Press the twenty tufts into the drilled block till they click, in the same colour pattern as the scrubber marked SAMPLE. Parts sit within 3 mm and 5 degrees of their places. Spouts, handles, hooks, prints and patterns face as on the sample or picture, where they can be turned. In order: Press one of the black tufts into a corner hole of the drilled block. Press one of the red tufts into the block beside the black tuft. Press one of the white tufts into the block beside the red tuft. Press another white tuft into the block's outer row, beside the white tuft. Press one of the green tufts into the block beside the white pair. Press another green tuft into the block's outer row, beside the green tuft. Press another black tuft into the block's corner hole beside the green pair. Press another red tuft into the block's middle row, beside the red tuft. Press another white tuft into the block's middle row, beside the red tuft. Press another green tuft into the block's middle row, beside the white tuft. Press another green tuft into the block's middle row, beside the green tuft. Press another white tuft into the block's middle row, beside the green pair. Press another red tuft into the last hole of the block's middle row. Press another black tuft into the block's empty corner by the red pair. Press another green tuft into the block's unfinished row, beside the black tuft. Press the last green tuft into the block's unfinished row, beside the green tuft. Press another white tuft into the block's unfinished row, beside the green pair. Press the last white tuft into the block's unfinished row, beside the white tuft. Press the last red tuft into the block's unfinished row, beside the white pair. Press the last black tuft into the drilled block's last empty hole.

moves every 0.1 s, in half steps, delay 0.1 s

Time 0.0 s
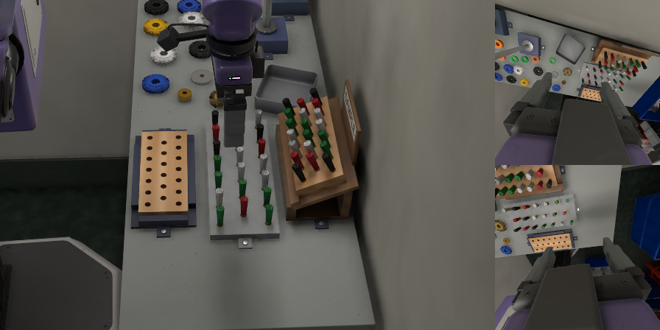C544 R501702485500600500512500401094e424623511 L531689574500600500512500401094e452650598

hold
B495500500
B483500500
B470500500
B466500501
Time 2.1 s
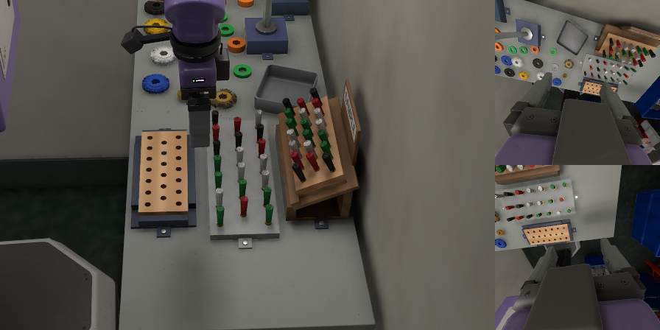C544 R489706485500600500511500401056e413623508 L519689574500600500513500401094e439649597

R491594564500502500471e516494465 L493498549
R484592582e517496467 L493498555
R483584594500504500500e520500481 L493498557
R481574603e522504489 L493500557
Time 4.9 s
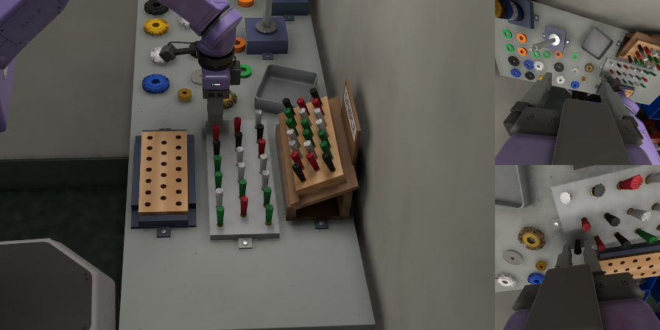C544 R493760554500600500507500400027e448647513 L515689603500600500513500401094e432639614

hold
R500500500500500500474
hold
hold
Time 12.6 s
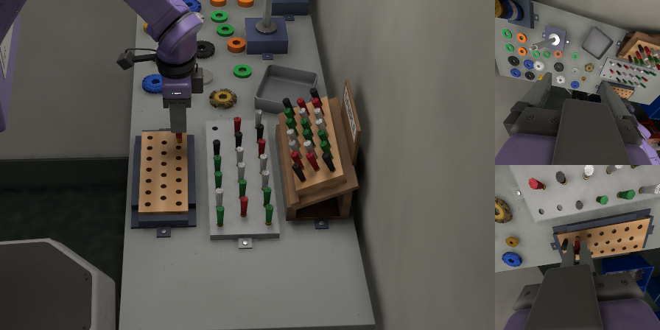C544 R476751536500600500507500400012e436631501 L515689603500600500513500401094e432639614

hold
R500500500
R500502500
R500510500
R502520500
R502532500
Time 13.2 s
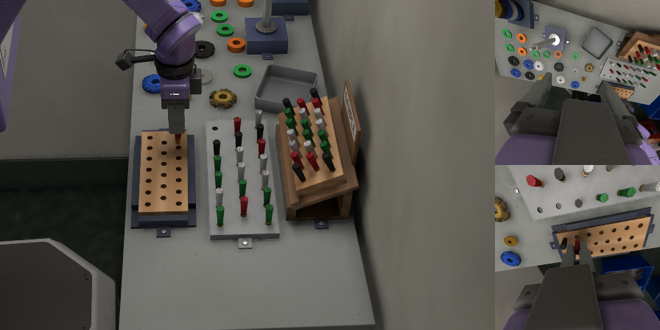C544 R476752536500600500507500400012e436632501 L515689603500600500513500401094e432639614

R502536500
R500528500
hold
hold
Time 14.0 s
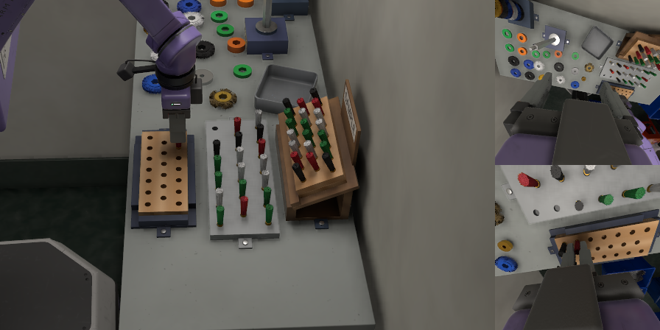C544 R476757536500600500506500400017e438634503 L515689603500600500513500401094e432639614

hold
hold
R500494500
R500474500
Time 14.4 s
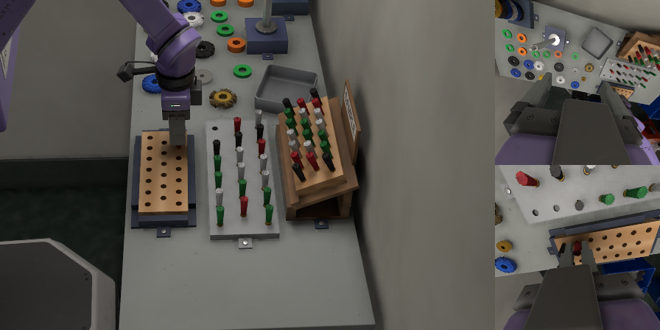C544 R476757536500600500506500400018e439634504 L515689603500600500513500401094e432639614

R501456498
R501460487
R500482475
R501508477
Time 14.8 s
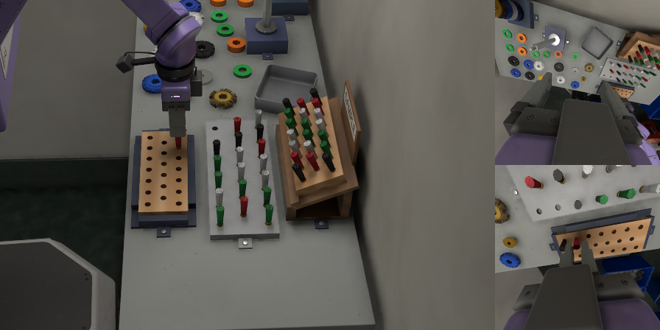C544 R476751534501600500506500400018e436631500 L515689603500600500513500401094e432639614

R503522485
R501530496
R500528500
R500530498
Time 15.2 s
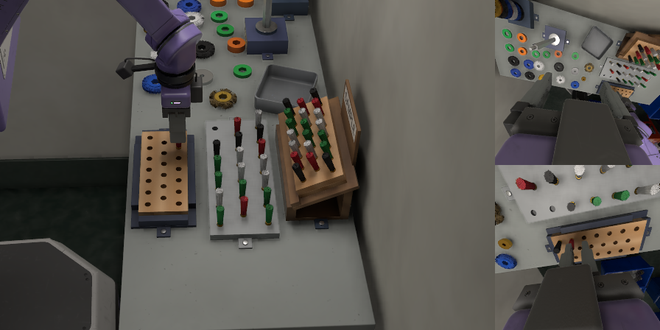C544 R476753533501600501506501400018e437632500 L514688603500600500513500401094e432639614

R501530498
hold
hold
R501510498e502504501
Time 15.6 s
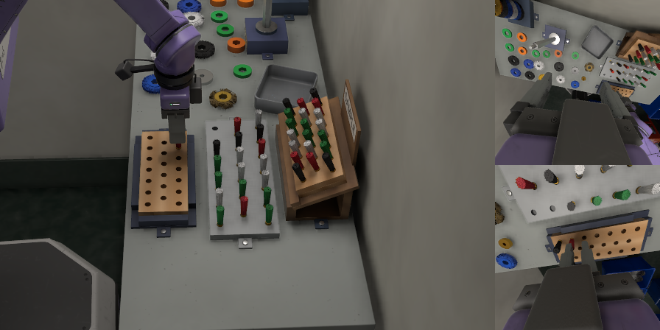C544 R476753533501600502506502400018e437632499 L514688603500600500513500401094e432639614

R505492497
R528480495
R558474492498500500509
R582484489
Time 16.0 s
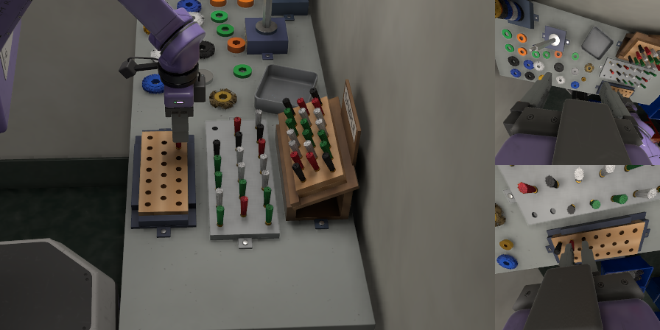C544 R481751532500600500507500400020e438632497 L515689603500600500513500401094e432640614

R600500487
R609522484
R607534485
R584546488
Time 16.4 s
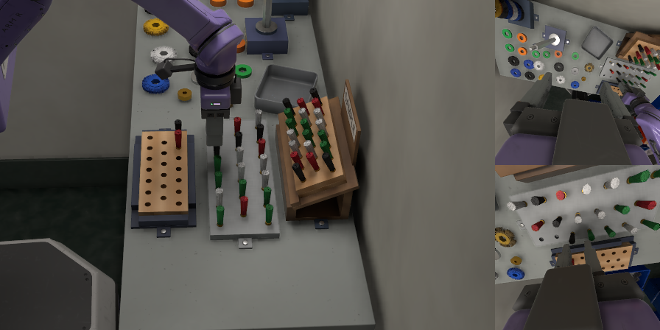C544 R498753530499600500507500400028e447640496 L515689603500600500513500401094e432639614

R554550493
R526538496500500498500
hold
hold
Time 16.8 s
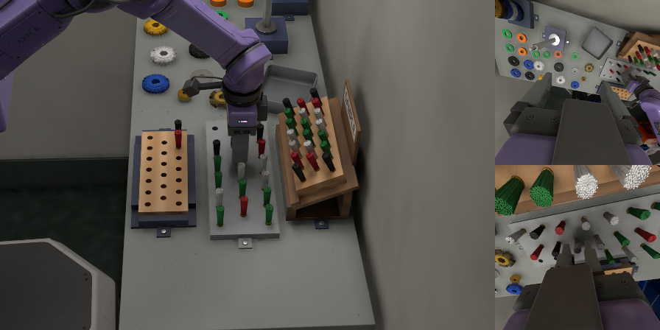C544 R505760528499600500506500400028e453647497 L515689603500600500513500401094e432639614

hold
hold
R498500500500500500473
hold
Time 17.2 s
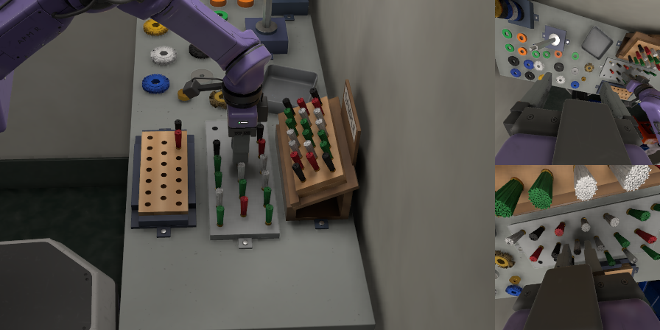C544 R505760528500600500506500400013e453647497 L515689603500600500513500401094e432639614

hold
hold
R500496500
R500474500
R498448500
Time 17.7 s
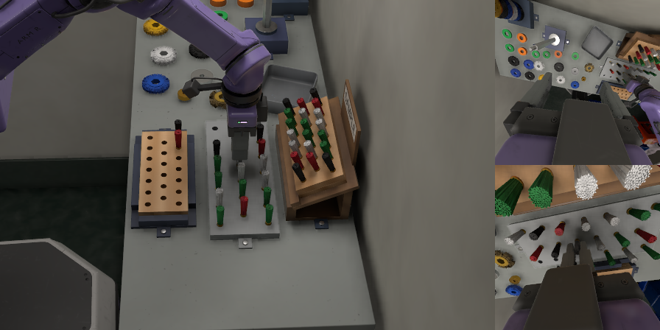C544 R505759529500600500507500400012e452646497 L515689603500600500513500401094e432639614

R478426501
R451420499
R426434499e440436479
R414456500e442444483
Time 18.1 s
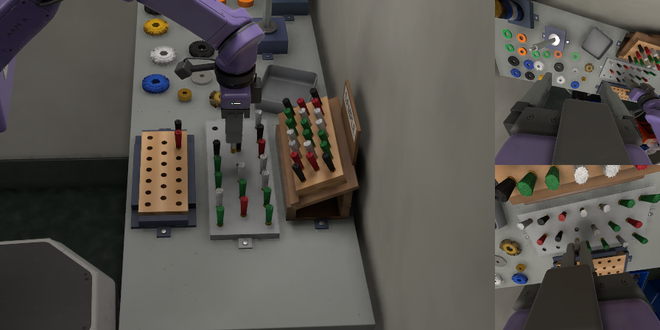C544 R499746529500600500506500400012e444637494 L515689603500600500513500401094e432639614

R407492499
R407518499
R414538500
R424542500
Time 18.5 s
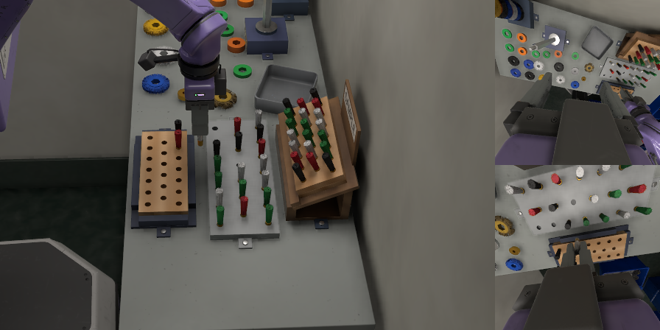C544 R483747529500600500506500400012e437631494 L515689603500600500513500401094e432639614

R449532500
hold
hold
hold
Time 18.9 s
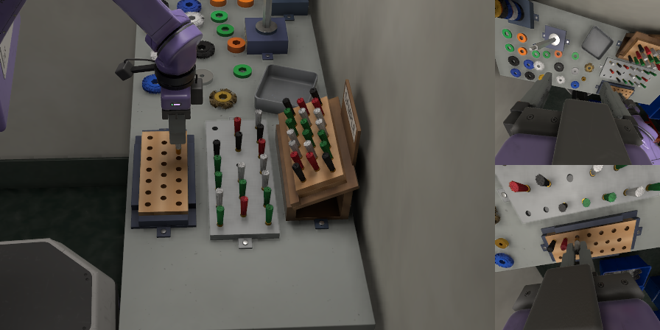C544 R477751529500600500506500400012e436630496 L515689603500600500513500401094e432639614

R500510500
R500520500
R500534498
R501538498
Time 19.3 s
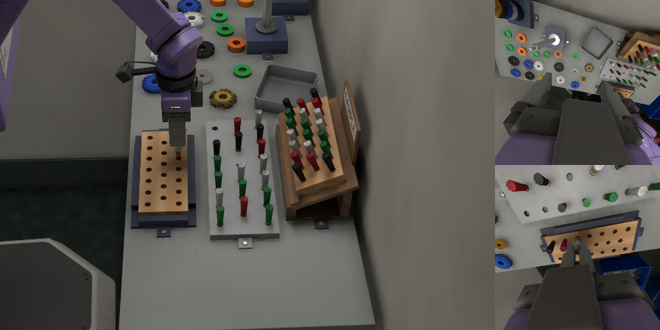C544 R477754529500600500507500400012e437632497 L515689603500600500513500401094e432639614

R502530500
hold
hold
hold
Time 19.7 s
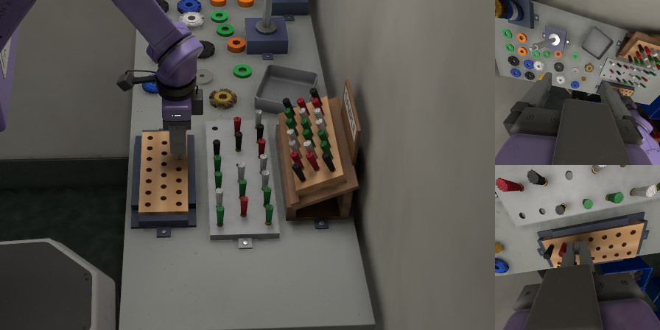C544 R477757529500600500507500400012e439633499 L515688603500600500513500401094e432639614

hold
R500504500500500500510
R500504498500500500506
hold
R500500500
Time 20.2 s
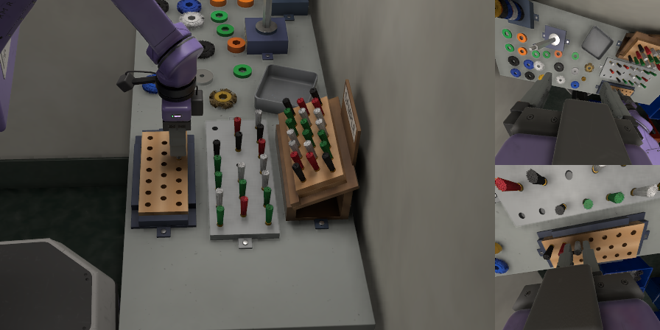C544 R477757529500600500507500400018e439633499 L515689603500600500513500401094e432639614

R500494500
R500474500
R501456498
R501460487
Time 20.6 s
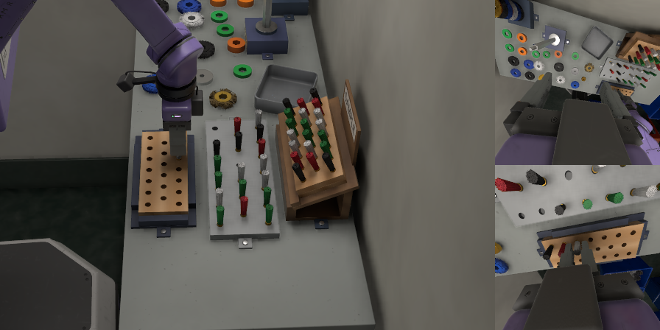C544 R477755528500600500507500400018e438632497 L515689603500600500513500401094e432639614

R499482478
R499508478
R501522487
R501528496
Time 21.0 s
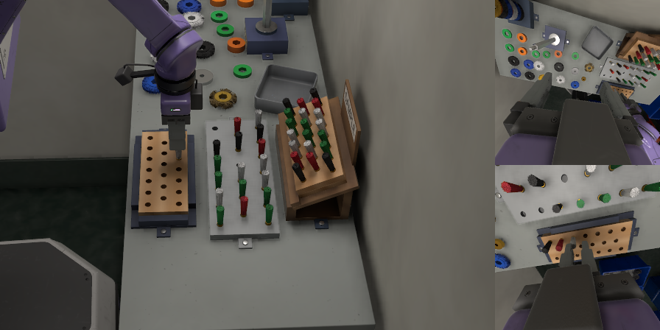C544 R477752525500600500507500400018e437631495 L515689603500600500513500401094e432639614

R500528500
R500528500
hold
hold
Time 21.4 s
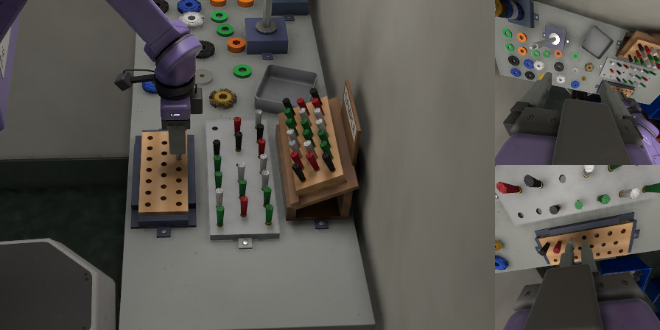C544 R477753525501600501507501400018e438631495 L514688603500600500513500401094e432639614

hold
hold
R500508498
R505490497
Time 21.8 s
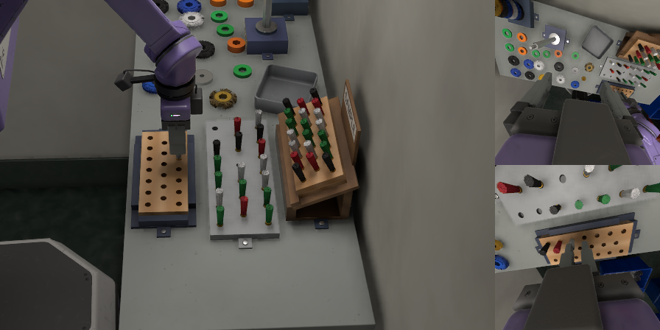C544 R477753525500600501507501400018e437631494 L514688603500600500513500401094e432639614

R533480492
R568476484498500499509
R601488474e545530475
R618506470
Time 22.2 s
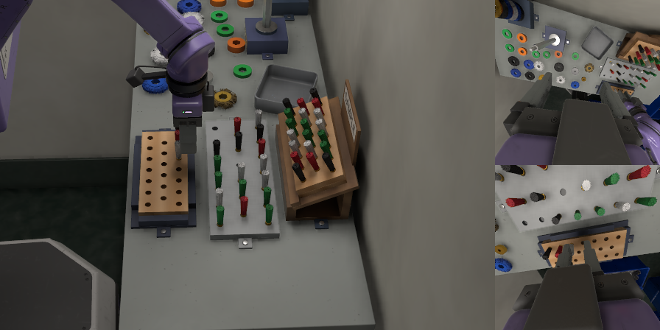C544 R486750523500600500507500400028e440633492 L515688603500600500513500401094e432639614

R620524469
R609538474
R570544483
R535546492
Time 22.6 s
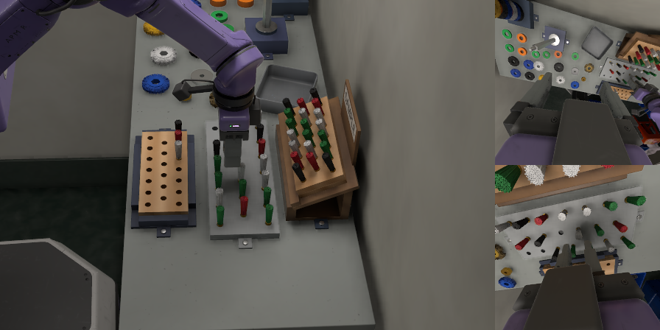C544 R505756518499600500507500400028e451643490 L515689603500600500513500401094e432639614

R508532498
hold
hold
hold
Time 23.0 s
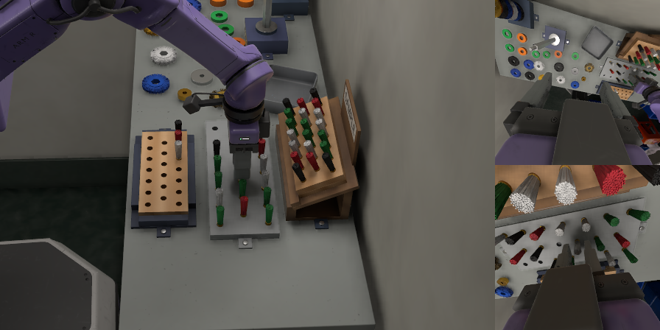C544 R506760518500600500507500400028e453645490 L515689603500600500513500401094e432639614

hold
R500500500500500500473
hold
hold
hold
